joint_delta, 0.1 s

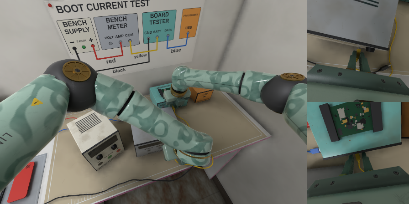R joints 86 23 -101 68 101 -76 57, 596 -146 866, 17 4 -99, 25 -97 1, 25. L joints 100 -19 -122 93 -134 84 -74, 374 -105 872, 39 7 -92, 17 -99 0, 11. Torso joints 341. Base. Head -5 46. Camera 145 -7 1379, 69 -6 -72, -9 -100 0

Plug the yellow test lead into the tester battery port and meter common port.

R500499501497500501498500 L501499498499496500502489 E499500
